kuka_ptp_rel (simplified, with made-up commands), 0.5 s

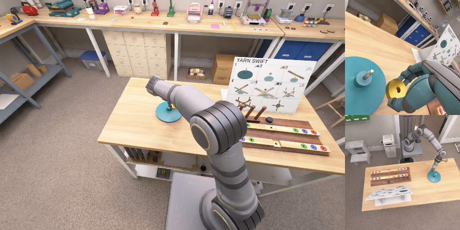R joints -42 28 -3 88 -39 66 101, 486 223 122, 0 0 -100, 72 -70 0, 35, tips 14 15 104, 20 63 105, 5 63 105. Torso joints 518. Base. Head 8 52. Camera 14 170 644, 61 8 -79, 14 -99 0

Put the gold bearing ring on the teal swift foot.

PTP_REL {A1 1.30, A2 9.11, A3 1.06, A4 -16.28, A5 1.07, A6 2.99, A7 -8.43}
GRIP(20.7)
